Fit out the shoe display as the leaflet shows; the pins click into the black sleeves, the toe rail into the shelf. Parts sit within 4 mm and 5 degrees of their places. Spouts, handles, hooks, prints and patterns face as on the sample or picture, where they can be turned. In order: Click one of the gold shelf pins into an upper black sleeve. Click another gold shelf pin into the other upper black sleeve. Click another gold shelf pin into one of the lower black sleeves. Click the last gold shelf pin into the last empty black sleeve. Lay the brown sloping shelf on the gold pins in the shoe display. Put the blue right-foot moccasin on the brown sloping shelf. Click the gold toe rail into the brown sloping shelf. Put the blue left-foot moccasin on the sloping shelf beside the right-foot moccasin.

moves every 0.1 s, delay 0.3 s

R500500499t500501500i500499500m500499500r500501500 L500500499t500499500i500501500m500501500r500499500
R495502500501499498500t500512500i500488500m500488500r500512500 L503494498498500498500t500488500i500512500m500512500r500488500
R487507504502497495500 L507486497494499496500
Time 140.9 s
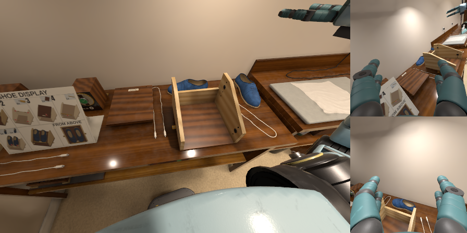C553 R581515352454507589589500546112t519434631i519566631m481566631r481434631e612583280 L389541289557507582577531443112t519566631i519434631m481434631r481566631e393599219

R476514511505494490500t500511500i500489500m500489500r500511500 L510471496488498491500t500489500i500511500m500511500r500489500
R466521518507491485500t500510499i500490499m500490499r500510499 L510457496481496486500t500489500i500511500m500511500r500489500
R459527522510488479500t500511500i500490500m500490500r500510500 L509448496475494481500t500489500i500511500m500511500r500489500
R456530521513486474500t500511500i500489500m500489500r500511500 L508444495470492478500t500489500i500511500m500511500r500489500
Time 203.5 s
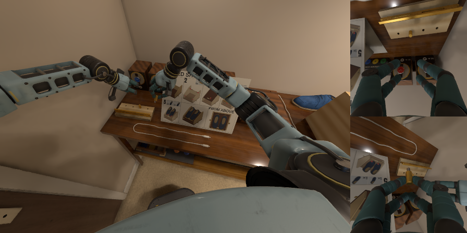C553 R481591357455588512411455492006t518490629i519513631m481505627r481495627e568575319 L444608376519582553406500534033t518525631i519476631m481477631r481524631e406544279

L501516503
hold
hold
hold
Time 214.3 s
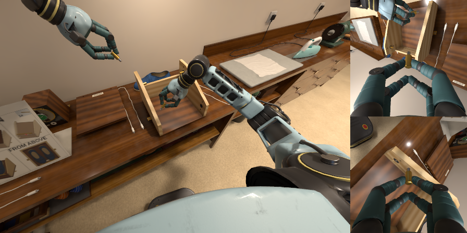C553 R491605350438579502427442535006t518489630i519512630m481505627r481495627e585589306 L445547359542580543426557465006t518511630i519488630m481495628r481504628e398522265

R508551498469512511500
R502546496476509507500
R494533493485505504500
R488520491491503502500
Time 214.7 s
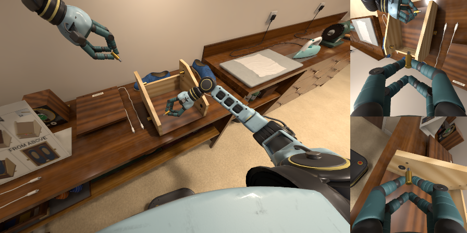C553 R495621349423562486449453572006t518489630i519512630m481505627r481495627e586597298 L445547359542580543426557465006t518511630i519488630m481495628r481504628e399522265

R489508492
hold
hold
R500499499
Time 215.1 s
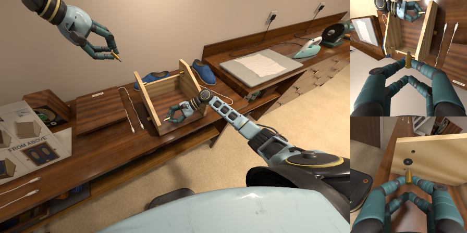C553 R493632347418554480457465583006t518489630i519512630m481505627r481495627e583601295 L445547359542580543426557464006t518511630i519488630m481495628r481504628e399522265

hold
hold
Rt500531480i500455458
R499499499
R496499497
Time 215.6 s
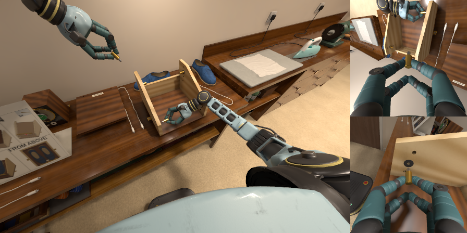C553 R493632347418554480457465583006t518489630i519512630m481505627r481495627e583601295 L445547359542580543426557465006t518511630i519488630m481495628r481504628e399522265

R493499496
R490499494
R489499493
R489500493
R489500493
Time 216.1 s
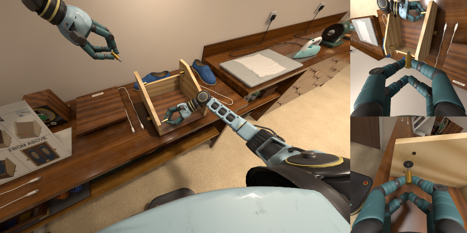C553 R490632346418554480457465583006t518489630i519512630m481505627r481495627e582601295 L445547359542580543426557465006t518511630i519488630m481495628r481504628e399522265

R488499492
R486499492
R485499491 Li500546455
R484499490
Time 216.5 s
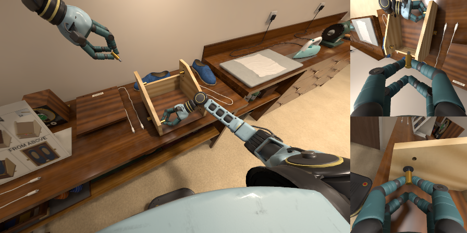C553 R487633344418554480457465583006t518489630i519512630m481505627r481495627e580602295 L445547359542580543426557464006t518511630i519488630m481495628r481504628e399522265

R486499491t501533477i500456462
R487499492
R492499495
R496499497500500499500
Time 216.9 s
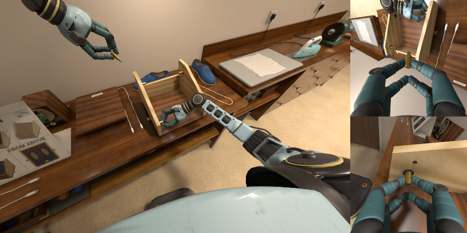C554 R484632343418554480457465584006t517489630i519511630m481505627r481495627e578603295 L445547359541581542426557464006t518511630i519488630m481495628r481504628e397522264

R500499499
R503499501
R503499501
hold
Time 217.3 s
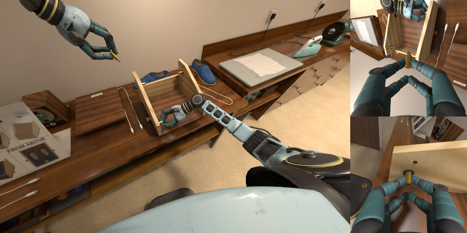C554 R485633343418554480457466584006t518489630i519512630m481505627r481495627e579602295 L445547359542580543426557464006t518511630i519488630m481495628r481504628e397522264

hold
R502499500
hold
hold
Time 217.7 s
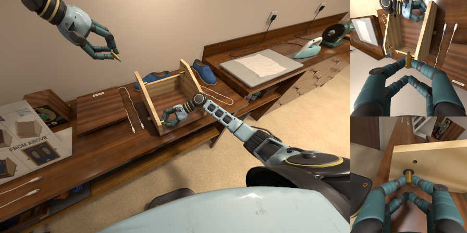C553 R487633344418554480457466584006t518489630i519512630m481505627r481495627e581602295 L446547359542580543426557465006t518511630i519488630m481495628r481504628e399522265

Rt500526485i500463474m500470477r500529477 L508505500502504501500
R501499500t500509496i500486494m500489494r500511494 L518512503504508503500
Rt500499500i500501500m500501500r500499500 L532521508507516505500
R502498500t500497500i500503500m500503500r500497500 L542526512511522507500
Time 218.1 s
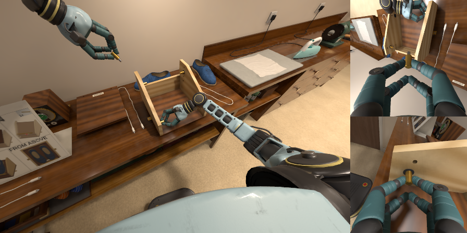C553 R487633344418554480457466583006t518489630i519512630m481505627r481495627e581602295 L446547359542580543426557465006t518511630i519488630m481495628r481504628e399522265

R506491499t500496500i500505500m500505500r500495500 L548529515514528509500
R511483498t500489500i500511500m500513502r500487502 L549529515517532511500
R518476498502498502500t500488500i500509500m500514502r500486502 L547528514520535512500
R526473499506496504500t500493500m500512502r500488502 L543526512522537512500
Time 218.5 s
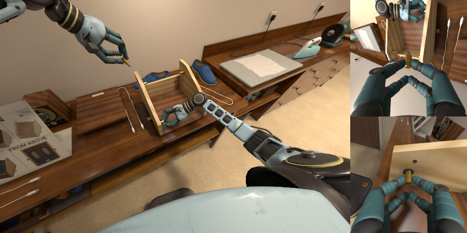C553 R487632344418554480457466584012t518486630i519515631m481507628r481492628e581602295 L456554362545579541417554485006t518511630i519488630m481495628r481504628e403526271

R539472500512492509500t500498501r500493502 L537523510523537512500t500471483i500546454
R550473499519488514500m500504501r500496501 L532522508524537512500
R555476496525484518500 L529521507525536513500
R554478490530483521500m500502501 L527520506526536513500
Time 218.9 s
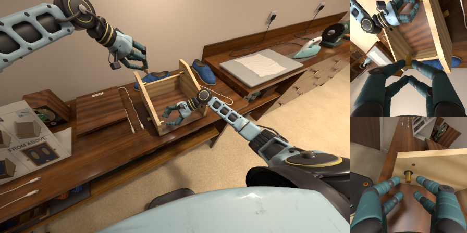C553 R494624344417553480456461581032t518475630i519524631m481521630r481479630e588599294 L472564368551577539414540533006t518511630i519488630m481495628r481504628e410533279

R550480485532483523500 L524519504526535513500
R546481481533484524500e520499472 L521518503526535512500t500469481i500544456
R544481476533485524500 L518519502527534512500
R545480473532487523500 L518519501528534512500
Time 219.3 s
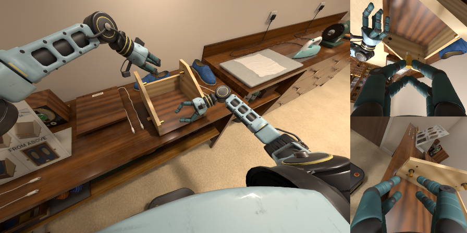C553 R512616342411541480455431557032t518476631i519524631m481523631r481477631e598597284 L482571371556574538435512575006t518512631i519489629m481495628r481504628e415540283

R547479469528489521500 L517519500528533512500
R548478468523492518500 L516518499529532513500
R543481473516494513500 L514518498529531513500
R534485481511496508500 L513518498530531513500
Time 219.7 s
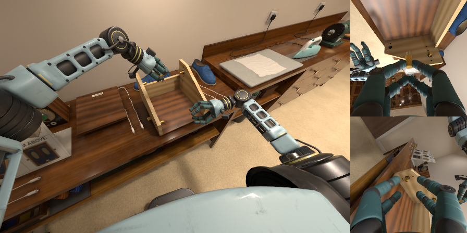C553 R528609335406524477472406518032t518476631i519524631m481524631r481477631e604597273 L489578372561570536471477593006t518512631i519489629m481495628r481504628e418546286

R520491489 L513519497530530513500
R509496495 L513519497530530513500
R502499498500499501500 L512519496530529513500
L512518496531528514500
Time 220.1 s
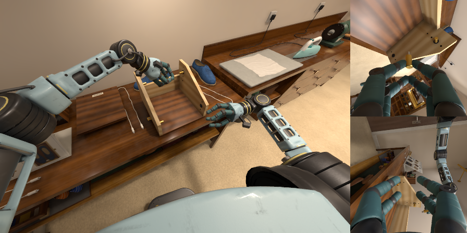C553 R542602327404515475485401497032t518476631i519524631m481524631r481477631e606597265 L495585372564568537512444582006t518512631i519489629m481495628r481504628e419552287

L511519495531527514500
L511519495531527514500
L511520494531526514500
L511520494531526515500
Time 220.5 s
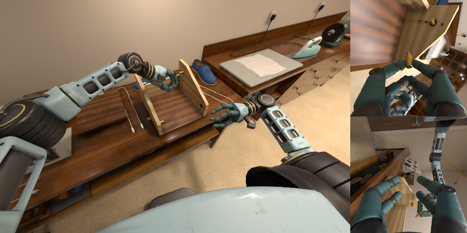C553 R543602326404514474486401497032t518476631i519524631m481524631r481477631e606597264 L500592371566565538546425548006t518512631i519489629m481495628r481504628e420558286

L510520494532525516500
L511521493532524516500
L511522493531523516500i499544458
L511523493531523516500
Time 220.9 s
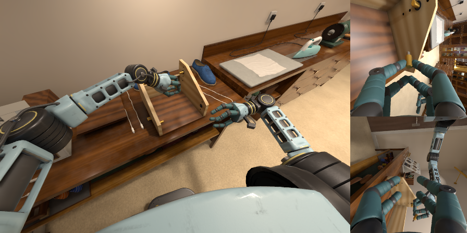C553 R543602326404514474486401497032t518476631i519524631m481524631r481477631e606597265 L504599370568562540567426501006t518512631i519489629m481495628r481504628e421563286

L512524492531523517500
L513526491531522518500
L514528491531521518500
L516530490531520518500
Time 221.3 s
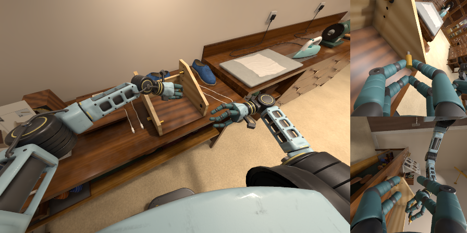C553 R543602326404514474486401497032t518476631i519524631m481524631r481477631e606597265 L508607368568559544574448456006t518512631i519489629m481495628r481504628e422568285

L518533490531519519500
L521535489530519519500
L524536490527517519500
R500499498 L525535492524514517500
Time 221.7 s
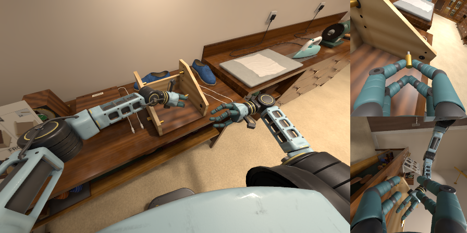C553 R543602326404514474486401497032t518476631i519524631m481524631r481477631e606597265 L513617366567557549566487426006t518512631i519489629m481495628r481504628e424572285

L524526496518510513500
L521516500512507508500
L513506502506503504500
Lt501468480i499544458
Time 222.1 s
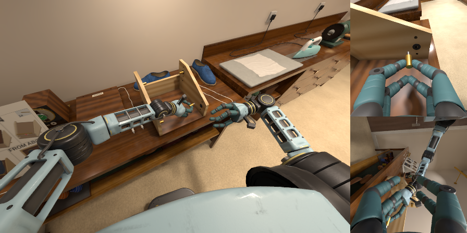C553 R543602326404514474486401497032t518476631i519524631m481524631r481477631e606597264 L521630364564555554548525416006t518512631i519489629m481495628r481504628e432577285

hold
hold
L499498498500500500500
hold
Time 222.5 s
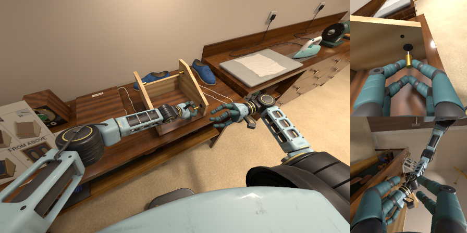C553 R543602326404514474486401497032t518476631i519524631m481524631r481477631e606597264 L526633364564554555543534416006t519512631i519489629m481495628r481504628e437577285

hold
hold
hold
R498499498
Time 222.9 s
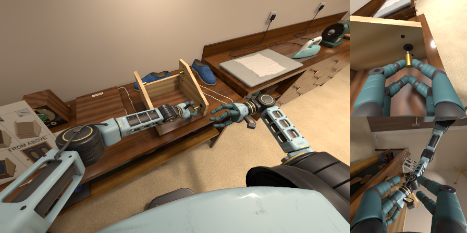C553 R543602326404514474486401497032t518476631i519524631m481524631r481477631e606597264 L526632364564554555543534416006t519512631i519489629m481495628r481504628e437577285

L498499498
hold
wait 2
R499500499 L502500499499503501500
L503499502499506501500
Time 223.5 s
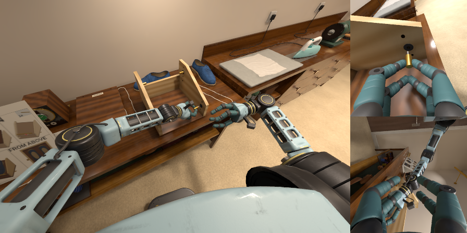C553 R543602326404514474486401497032t518476631i519524631m481524631r481477631e606597264 L525632364564554555543534416006t519512631i519489629m481495628r481504628e436577285

L505498505500507502500
L507497506500506501500
L510498505
L512498505
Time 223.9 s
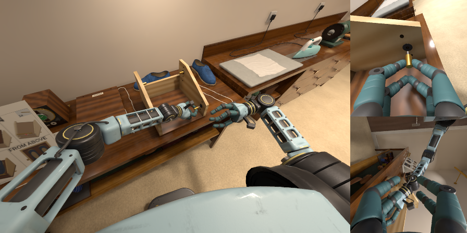C553 R543602326404514474486401497032t518476631i519524631m481524631r481477631e606597265 L526633365565555552539534414006t519512631i519489629m481495628r481504628e440574287

L512499505
L514499505
L515499506
R501500500 L517499506t500466477i500543464
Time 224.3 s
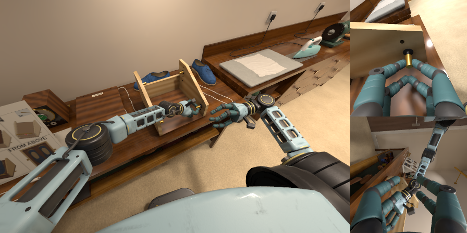C553 R543602326405514474486401497032t518476631i519524631m481524631r481477631e606597265 L530632367567556548535534413006t519512631i519489629m481495628r481504628e446577286

L514500505
hold
L507499502
L503499499
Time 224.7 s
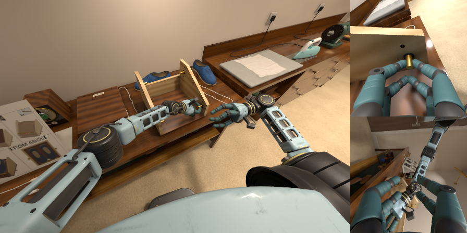C553 R543602327405514474486401497032t518476631i519524631m481524631r481477631e608597266 L533632370568556548535534412006t518513631i519491628m481495628r481504628e453579286

L499499497
L496499495
L496499495
hold
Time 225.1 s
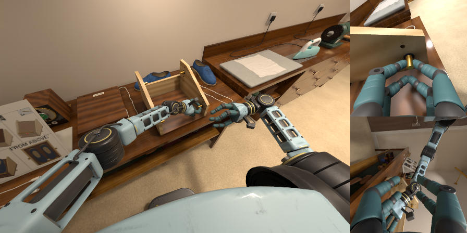C553 R543602327405514474486401497032t518476631i519524631m481524631r481477631e607597265 L532632369568555549535534413006t518513631i519491628m481495628r481504628e449578286

hold
L498499497
Lt499467477i500543463
hold
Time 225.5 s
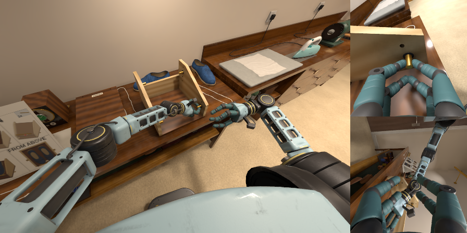C553 R543602326404514474487401497032t518476631i519524631m481524631r481477631e606597264 L531632368567556549535534413006t519512631i519490629m481495628r481504628e445577285

Lt500474484i500536474m500531476r500470476
L498499497t500490496i500514494m500512494r500488494
L499499498t500501500i500499500m500499500r500501500
Lt500503500i500497500m500497500r500503500
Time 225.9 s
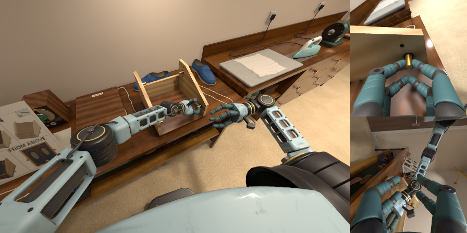C553 R542602326404514474486401497032t518476631i519524631m481524631r481477631e606597264 L531632368567556549535534413007t519512631i519489629m481495628r481504628e446577285

L499498497t500505500i500495500m500495500r500505500
L497491494t500511499i500488500m500487501r500513501
L494483491t500509500i500487501m500486502r500514502
L488475489500500498500i500493501m500488502r500512502
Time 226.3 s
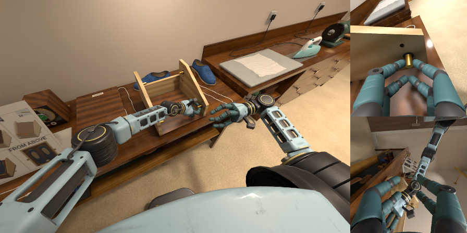C553 R543602326404514474486401497032t518476631i519524631m481524631r481477631e606597265 L531632368567556549535534413014t519516631i519486630m481492629r481508628e446577286

L479469489500499497500r500508501e466468508
L465462493499497494500m500496501r500504501
L453455496498496492500
L442451496497495490500
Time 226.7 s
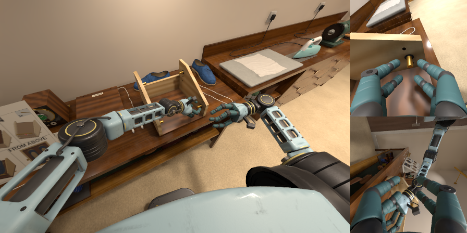C553 R543602326404514474487401497032t518476631i519524631m481524631r481477631e606597264 L526624365568554550537534413032t519524631i519476631m481478631r481522630e438570288

L436449494497494487500r500501500
L433451490496492484500
L432454486495491482500
L433461480494489479500
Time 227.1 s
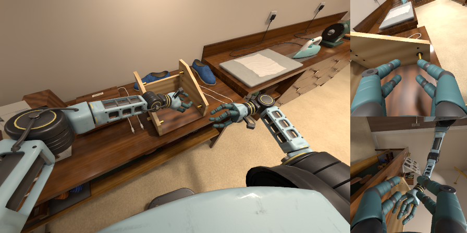C553 R543602326404514474487401497032t518476631i519524631m481524631r481477631e606597264 L510610365570549552545527415032t519525631i519476631m481477631r481523631e417560285

L434468474493488476500
L437477468491486473500
L440487464489485472500
L445496463487484471500
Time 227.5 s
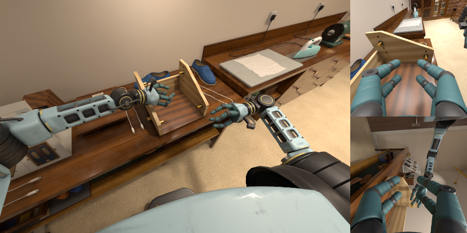C553 R543602326404514474486401497032t518476631i519524631m481524631r481477631e606597264 L487596359573536558560508420032t519525631i519476631m481477631r481524631e396561271

L450504463486483470500
L455511464485481470500
L459516466485480470500
L463519469485479471500
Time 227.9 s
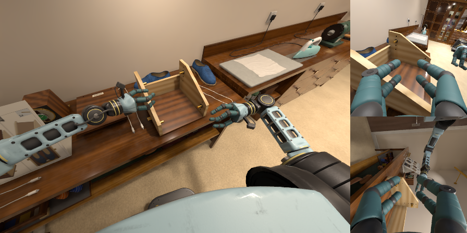C553 R543602326405514474486401497032t518476631i519524631m481524631r481477631e607597265 L467593348570520568571475434032t519525631i519476631m481477631r481524631e382569250

L465521472485478471500
L467522475485476472500
L468524477486475473500e500507466
L469525479487474474500e501506473
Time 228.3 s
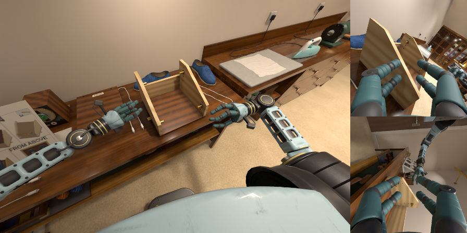C553 R543602326405514474486401497032t518476631i519524631m481524631r481477631e607597265 L453599337557512581569440460032t519525631i519476631m481477631r481524631e379576231

L469527481489473475500e503507479
L469527483491471476500
L468528485492470477500
L467529487494469478500
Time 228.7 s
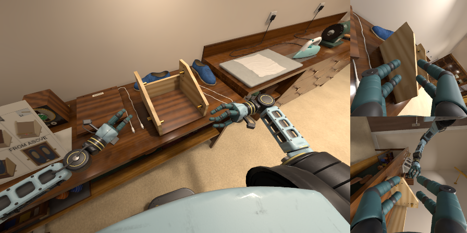C553 R543602326405514474486401497032t518476631i519524631m481524631r481477631e607597265 L442607331534511593553416490032t519525631i519476631m481477631r481524631e379578221

L466530489496469479500
L463532491498468481500
L460534494500467482500
L456536499502468484500
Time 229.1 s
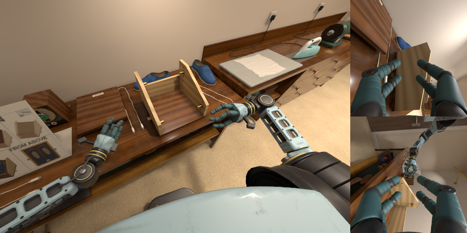C553 R543602326405514474486401497032t518476631i519524631m481524631r481477631e607597265 L430616327503513599528405511032t519525631i519476631m481477631r481524631e381582218

L455536504503470487500
L458530511503475490500
L464522517503480493500
L472513522502487496500
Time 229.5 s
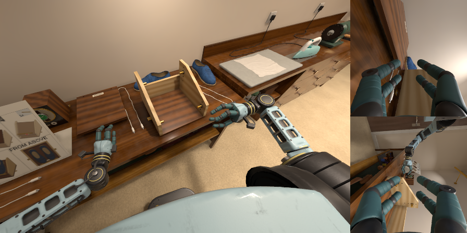C553 R543602326405514474486401497032t518476631i519524631m481524631r481477631e607597265 L413629327467514593501401515032t519525631i519476631m481477631r481524631e387592219

L480506523
L488502517
hold
hold
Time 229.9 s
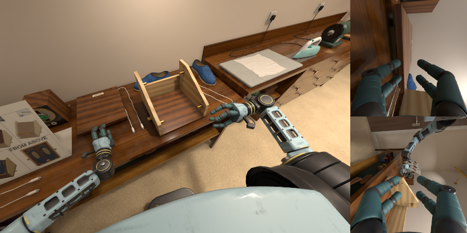C553 R543602326405514474486401497032t518476631i519524631m481524631r481477631e607597265 L404634333455513588494401512032t519525631i519476631m481477631r481524631e392598224

hold
hold
hold
hold
L500500500
